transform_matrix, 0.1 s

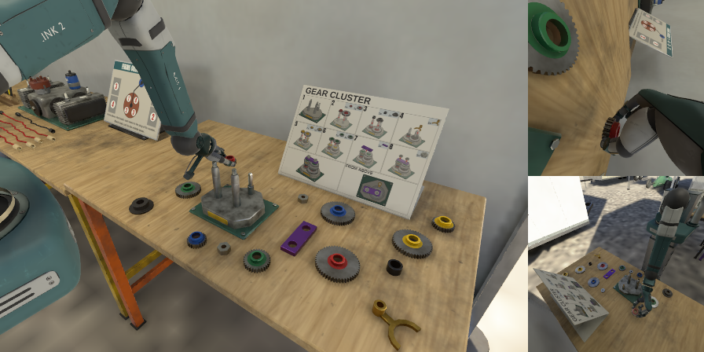R 656 243 61, 69 -27 -67, 36 93 0, 20, tips 15 23 124, 16 71 125, 6 45 63. Base. Camera 105 -408 529, 63 57 -53, 66 -75 -2
matrix: -0.625 0.363 0.691 0.656 0.243 0.932 -0.270 0.243 -0.742 -0.001 -0.670 0.061; gripper: 0.020; thumb: 0.015 0.023 0.124; index: 0.016 0.071 0.125; middle: 0.006 0.045 0.063
base: 0.000 0.000 0.000

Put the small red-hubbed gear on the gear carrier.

matrix: -0.625 0.363 0.692 0.651 0.243 0.932 -0.270 0.239 -0.742 -0.001 -0.670 0.068; gripper: 0.005; thumb: 0.016 0.041 0.119; index: 0.018 0.054 0.121
